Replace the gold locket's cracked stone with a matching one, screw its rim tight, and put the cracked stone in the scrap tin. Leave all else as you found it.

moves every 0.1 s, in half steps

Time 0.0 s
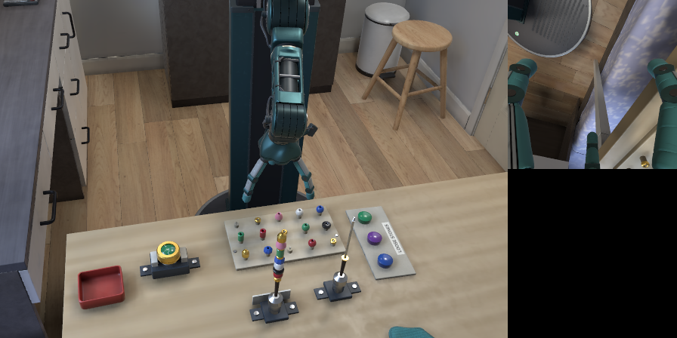C541 R517713476500600500509500400148t500416653i573542653m427542653e519629519

hold
R501504507500506500500t500506500i495497500m505497500
R504508519500516500500t500512500i490494500m510494500
R506510527500524500500t500511500i490494500m510494500
R509512533500528500500t500509500i491495500m509495500
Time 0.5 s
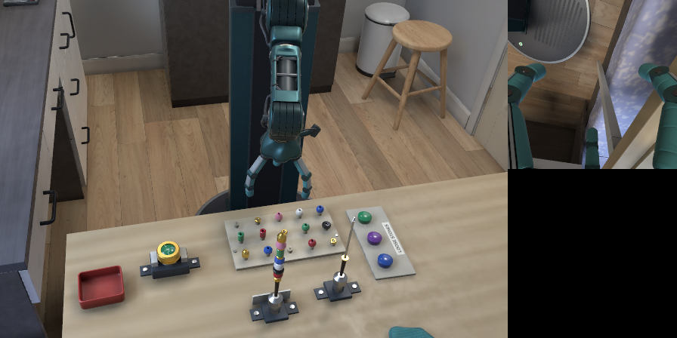C541 R518715480500600500496500400127t500428653i562536653m438536653e519629522

R510510537500532500500t500506500i491495500m509495500
R511506539500534500500t500505500i491495500m509495500
R513502537500534500500t500505500i491495500m509495500
R514498536500532500500t500507500i491495500m509495500
R515492530499532499500t500508500i490494500m510494500
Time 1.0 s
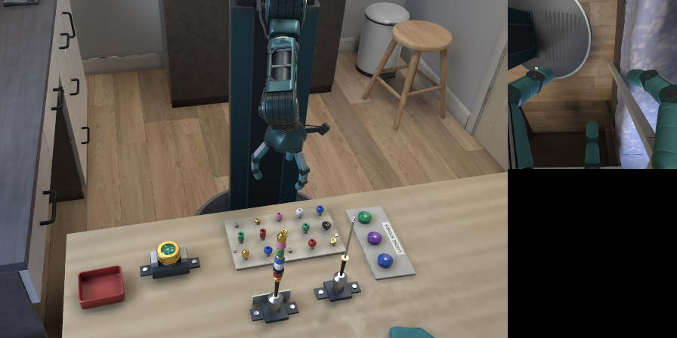C541 R522716490499600500465500406100t500438653i549528653m451528653e519631533

R515488525499532499500t500508500i490494500m510494500
R515484516501532499500t500508500i490494500m510494500
R515480510501534499500t500508500i490494500m510494500
R514476500500534500500t500508500i490494500m510494500
R513472491500532500500t500510500i495497500m505497500
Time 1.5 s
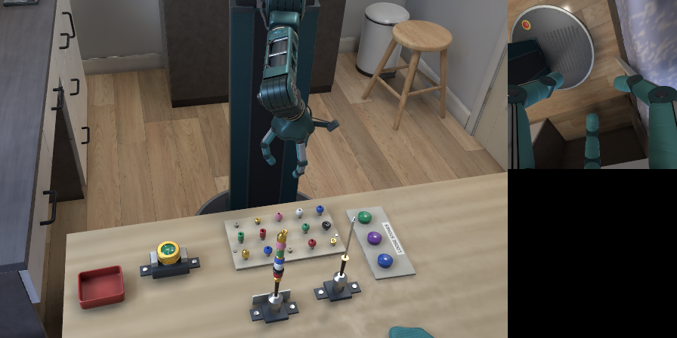C541 R526710493500600500437500422068t500451653i534520653m466520653e520631541

R512470481500532500500t500512500i496498500m504498500
R508468471500532500500t500508499
R504464461500532500500t500509498i487492496m513492496
R503462453500534500500t500503500i499500500m501500500
R500462448499534499500t500506499i494496498m506496498
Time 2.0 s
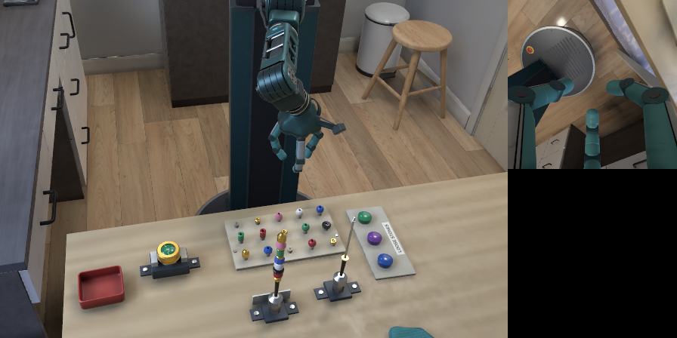C541 R528700483500600500416500446049t500463652i527515652m473515652e519631539

R498462439499532499500t500500501i506503501m494503501
R497464435500532500500
R495466431500532500500
R495472428500532500500
R495476428500534500500
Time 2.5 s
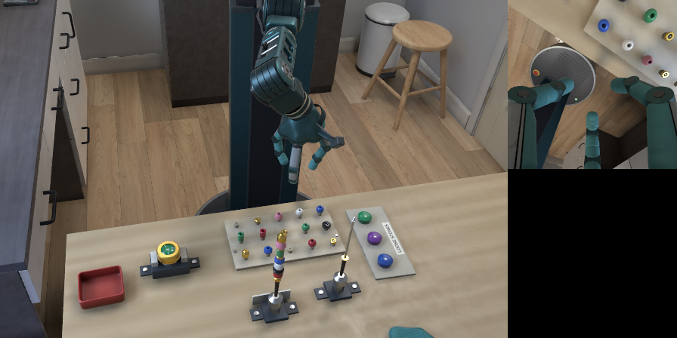C541 R527691464500600500403500475055t500464653i531518652m469518652e518630527

R495480428500534500500
R494484429500532500500
R495488433499532501500
R496492438497532500500
R496494443499530499500
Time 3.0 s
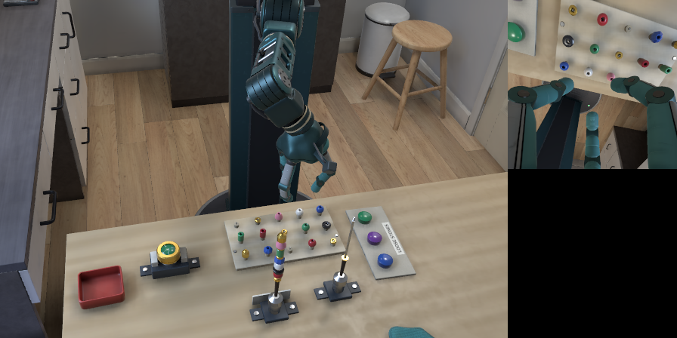C541 R525688447500600500400500503056t500464653i531518652m469518652e516627513

R496496449500526500500
R497498459499520501500
R498498469499514501500
R499500482500508500500
R499500493
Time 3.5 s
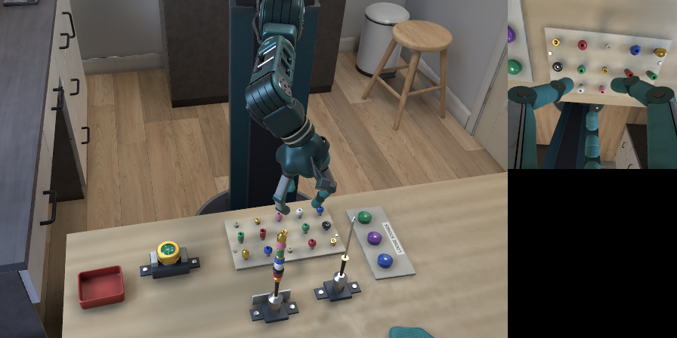C541 R525687437500600501402500520056t500464653i531518652m469518652e515624506

hold
hold
hold
B500500498
B500500493
B500500485
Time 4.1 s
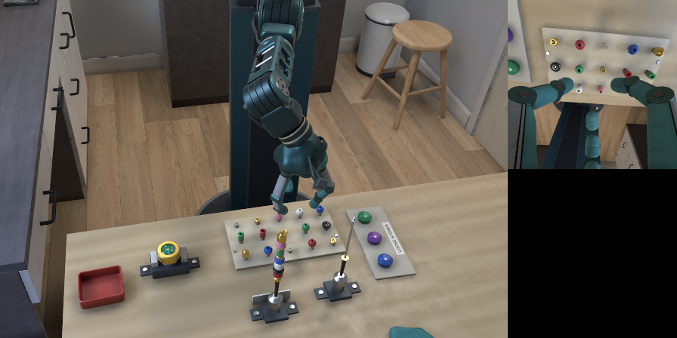C541 R524687437500600501402500521056t500464653i531518652m469518652e515624506

B500500476
B500500469
B500500463
B500500457
R497500500 B500500450
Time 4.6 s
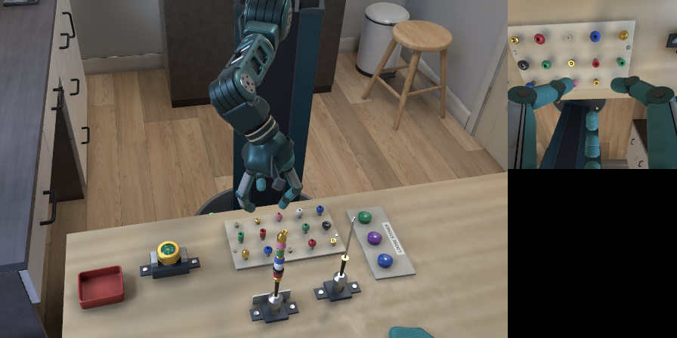C541 R509687437500600501406500533056t500464653i531518652m469518652e508624506

B500500444
B500500439
B500500435
B500500430
B500500427
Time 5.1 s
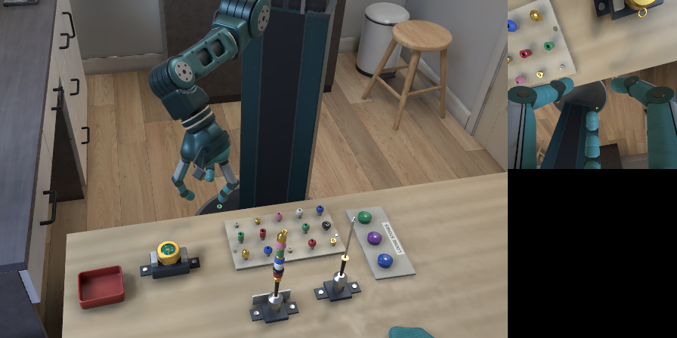C541 R476687444500600501418500557056t500464653i531518652m469518652e496624510

R500500500499502501500 B500500424
B500500421
R501500501500500500500 B500500419
B500500418
B500500417
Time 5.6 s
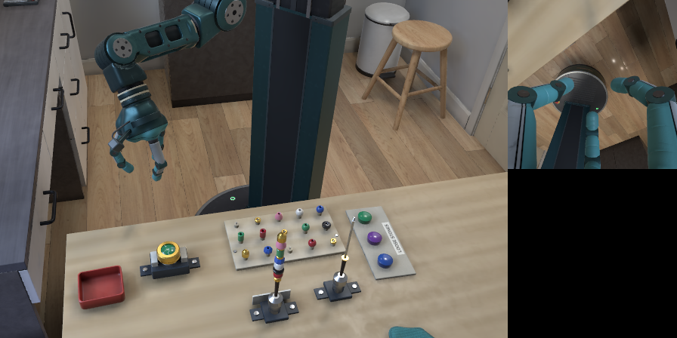C541 R444687462500600500439500580056t500464653i531518652m469518652e483624519

B500500417
B500500418
B500500420
B500500422
B500500426
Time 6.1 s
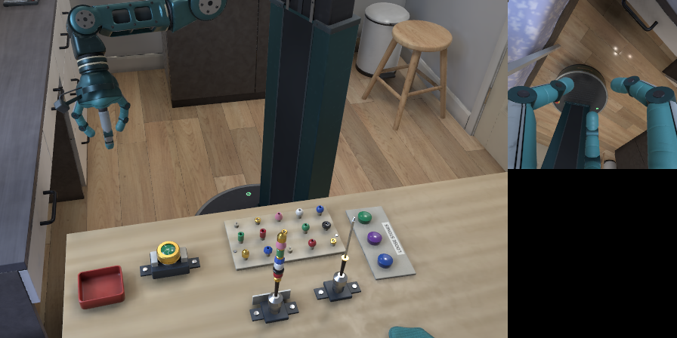C541 R420687486500600500464500593056t500464653i531518652m469518652e473624532

B500500430
B500500434
B500500438
B500500444
B500500450
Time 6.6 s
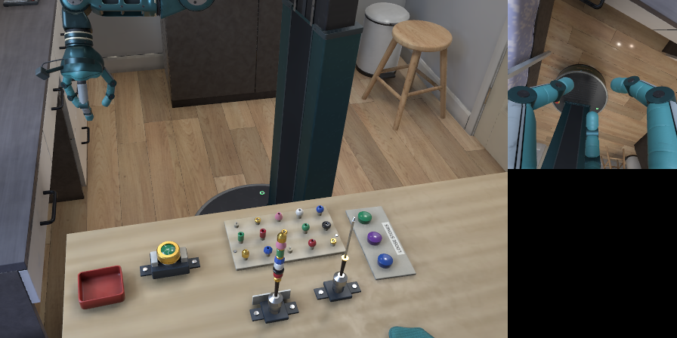C541 R404687515500600500490500599056t500464653i531518652m469518652e467624543

B500500456
B500500462
B500500469
R500500497 B500500476
B500500484
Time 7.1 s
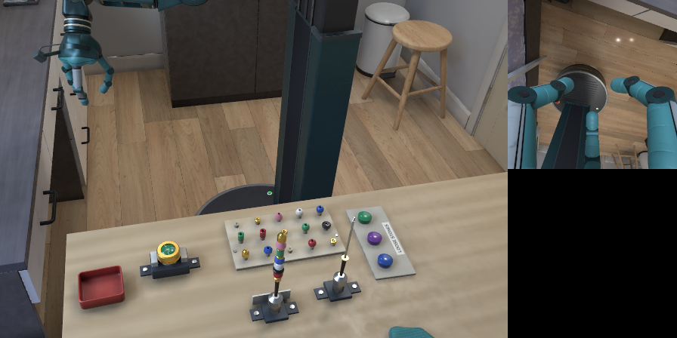C541 R400687529500600500502500600056t500464653i531518652m469518652e466624550

B500500492
B500500499
B502500507
B504500517
B507500527
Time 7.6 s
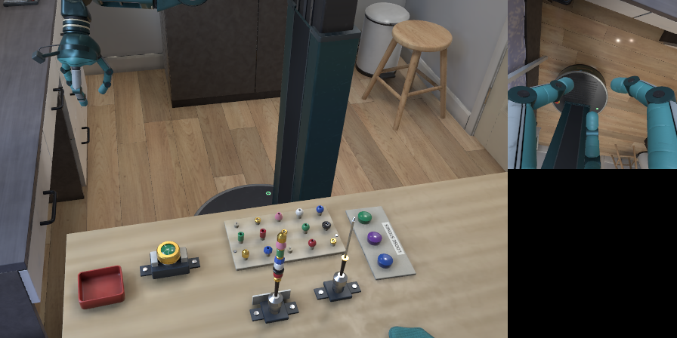C541 R399687526500600500500500600056t500464653i531518652m469518652e465624550

R500500497 B509500535
R500500497500498500500 B511500542
B513501550
R500500497 B515501557
B517501562
